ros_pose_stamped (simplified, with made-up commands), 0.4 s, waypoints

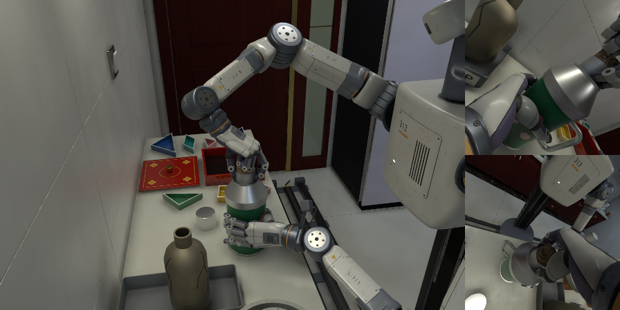R 496 -134 235, 0 0 -100, -94 35 0, 43, tips 10 17 124, 25 73 125, 7 77 125, -10 43 56, -22 41 51. L 501 -127 113, 27 -96 -9, -96 -27 0, 96, tips 0 18 118, 22 -101 123, 4 -101 124, -13 -100 120, -30 -123 86. Base. Camera 637 697 750, -11 -87 -48, -99 15 -4
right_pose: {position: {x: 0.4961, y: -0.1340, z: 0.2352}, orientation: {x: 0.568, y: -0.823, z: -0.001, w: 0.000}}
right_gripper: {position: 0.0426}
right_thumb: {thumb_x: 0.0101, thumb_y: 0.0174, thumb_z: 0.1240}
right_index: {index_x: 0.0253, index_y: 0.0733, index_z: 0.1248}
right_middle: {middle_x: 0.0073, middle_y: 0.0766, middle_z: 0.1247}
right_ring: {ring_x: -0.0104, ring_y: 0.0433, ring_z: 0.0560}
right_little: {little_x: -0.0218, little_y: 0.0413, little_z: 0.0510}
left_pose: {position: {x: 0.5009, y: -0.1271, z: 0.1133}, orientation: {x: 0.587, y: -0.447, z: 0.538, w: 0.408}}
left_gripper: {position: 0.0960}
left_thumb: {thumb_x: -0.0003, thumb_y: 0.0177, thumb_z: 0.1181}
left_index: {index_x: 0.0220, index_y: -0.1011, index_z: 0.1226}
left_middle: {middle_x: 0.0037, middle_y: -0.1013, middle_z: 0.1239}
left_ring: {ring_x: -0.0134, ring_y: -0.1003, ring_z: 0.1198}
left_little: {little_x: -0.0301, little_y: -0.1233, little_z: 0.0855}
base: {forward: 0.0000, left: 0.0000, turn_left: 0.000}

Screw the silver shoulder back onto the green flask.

right_pose: {position: {x: 0.4977, y: -0.1330, z: 0.2306}, orientation: {x: 0.563, y: -0.826, z: -0.001, w: -0.001}}
right_gripper: {position: 0.0789}
right_thumb: {thumb_x: 0.0128, thumb_y: 0.0003, thumb_z: 0.1241}
right_index: {index_x: 0.0245, index_y: 0.0956, index_z: 0.1250}
right_middle: {middle_x: 0.0064, middle_y: 0.0977, middle_z: 0.1248}
right_ring: {ring_x: -0.0104, ring_y: 0.0412, ring_z: 0.0612}
right_little: {little_x: -0.0218, little_y: 0.0403, little_z: 0.0540}
left_pose: {position: {x: 0.5023, y: -0.1281, z: 0.1127}, orientation: {x: 0.591, y: -0.441, z: 0.540, w: 0.407}}
left_thumb: {thumb_x: 0.0098, thumb_y: 0.0341, thumb_z: 0.1084}
left_index: {index_x: 0.0208, index_y: -0.1227, index_z: 0.1138}
left_middle: {middle_x: 0.0037, middle_y: -0.1208, middle_z: 0.1169}
left_ring: {ring_x: -0.0125, ring_y: -0.1216, ring_z: 0.1124}
left_little: {little_x: -0.0313, little_y: -0.1259, little_z: 0.0823}
base: {forward: 0.0000, left: -0.0002, turn_left: 0.000}
